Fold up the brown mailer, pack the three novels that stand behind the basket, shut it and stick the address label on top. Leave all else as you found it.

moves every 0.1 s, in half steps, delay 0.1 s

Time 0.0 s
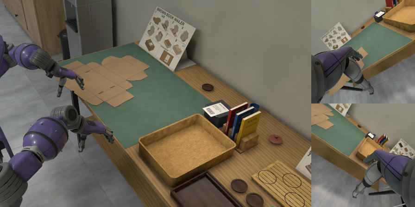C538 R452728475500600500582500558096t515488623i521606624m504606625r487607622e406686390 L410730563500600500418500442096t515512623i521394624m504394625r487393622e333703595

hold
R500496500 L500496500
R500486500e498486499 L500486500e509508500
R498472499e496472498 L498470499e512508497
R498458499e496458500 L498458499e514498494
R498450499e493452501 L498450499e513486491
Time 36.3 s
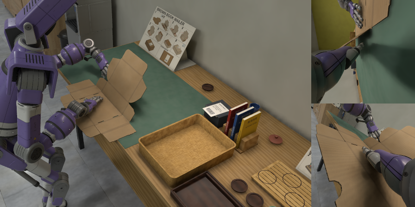C538 R425787592509595529527470591030t555604575i527643598m504653602r483645597e378757492 L449769670576565507484508598028t556396574i526359601m504347602r483355598e354746646

L481516536491494520500
Rm497493508 L468492518498498525500
Ri500501498 L450472510504500531500
R501494496i500501497 L438456501506500536500
R501472496i500501497m497494507 L436452496506500536500
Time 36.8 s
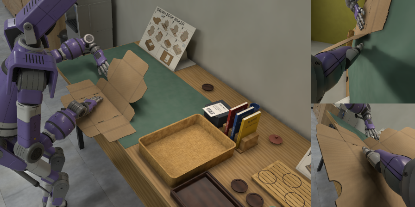C538 R425787591509595529527470591030t555604575i527643598m504653602r483645597e378757492 L439769677559581507478508597028t555396574i526359601m504347601r483355598e354741653

R502458494495500502500i500502496m498493507 L448454486502502530500
R502454488497498501500m500498501 L461456478500502525500
R497460471499492502500i500503497m502502497 L477452464498496525500
R493468455502486501500i500502498m503506494 L489448454494488528500
R490476433503480499500i500502497m502506494 L496448450492482529500e506478519
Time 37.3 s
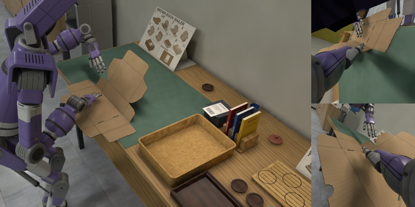C538 R424777587507596527524472593027t555604575i527644597m503648607r483645597e380757491 L428758671536593509475500597028t555396574i526359601m504347601r483355598e347734660

R486482412504474499500 L498454453492478529500e503468527
R489490430504478501500 L496460456492476529500
R496496465i501501498 L496460458492474529500
Ri501501498 L497458461494472530500e512468526
L496460463494474528500e510456531
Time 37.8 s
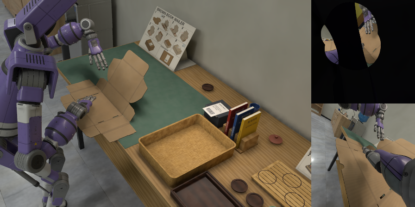C538 R422774573503595531510469595029t555604575i526642599m504653602r483645597e387748470 L426746659509599508456497590028t555396574i526359601m504347601r483355598e349728665

R499500502 L497470471496480522500e507466522
L498488487e504486508
hold
hold
hold
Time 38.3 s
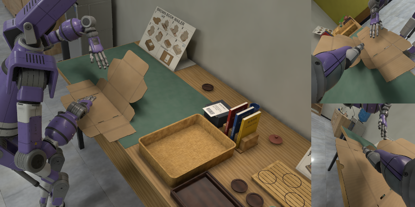C538 R422774573503595531510469595028t555604575i527641600m504653602r483645597e387748471 L425742655496600506447492584028t555396574i526359600m504347601r483355598e351721669

B495497507
B483492522
B469485541
B458478555
B453475563
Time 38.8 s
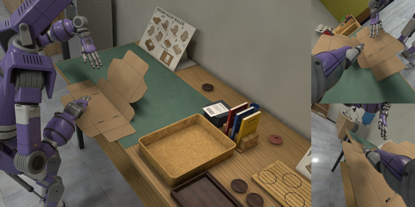C538 R414774572500595531502469595028t555604575i527641600m504653602r483645597e387748468 L410742654495600506441493580028t555396574i526359600m504347601r483355598e339721664

B453475563
B460479553
B471485539
B486493519
hold
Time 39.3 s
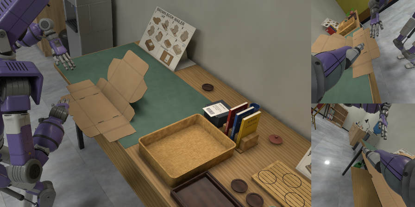C538 R394773563495595531485469594028t555604575i527641600m504653602r483645597e387748457 L375741643495600505427493568028t555396574i526359600m504347601r483355598e301721639

hold
hold
hold
hold
hold
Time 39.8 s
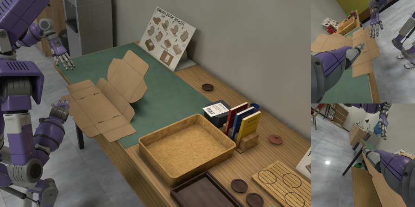C538 R394774564495595531485469594028t555604575i527641600m504653602r483645597e388748456 L376742644495600505427493568028t555396574i526359600m504347601r483355598e300721639

hold
R542502507501490496500 L501526467498502492500
R583504513502478494500 L502552431495506482500
R607504518503474492500 L502568412493508478500
R608504519503474492500e599478532 L504568413493508478500
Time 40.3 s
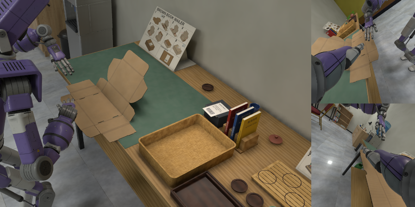C538 R405774566495595531475469592028t555604575i527641600m504653602r483645597e398747458 L376748635502600503428500570028t555396574i526359600m504347601r483355598e297726634

R604506518504474491500e580482538 L501568413495510479500
R602506517504474491500e570486543 L502568416496512478500
R607508518504474491500e562488550 L501570413495512479500
R605510521506474492500 L500568415494512481500
R602512522506474492500 L498568418494510484500
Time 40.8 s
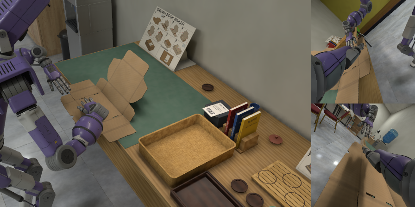C538 R432776571495594533452469582028t555604575i527641600m504653602r483645597e419742468 L377766613521598497436516575028t555396574i526359600m504347601r483355598e288739615

R600514520506474492500 L496570417492508487500
R596514520506476492500 L493570418490506493500e485520427
R585514517505478493500 L493570418487502498500e488520429
R555516511503486495500 L496568422483494503500
R528522505 L498568428481488506500
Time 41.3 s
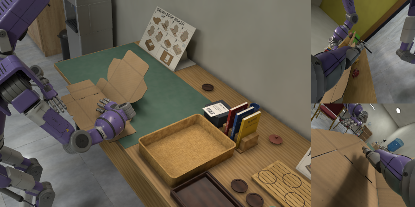C538 R455779576492593537433468567028t555604575i527641600m504653602r483645597e431738486 L376784591527595488441527576029t555396574i526359600m504347601r483355598e283745596

R509530501499498497500 L509562438480482508500
R503536499 L519556448481476506500
R500540500 L533546459483470500500
R500538500 L544542467486468495500
R500526500i500502498 L556534475490468490500
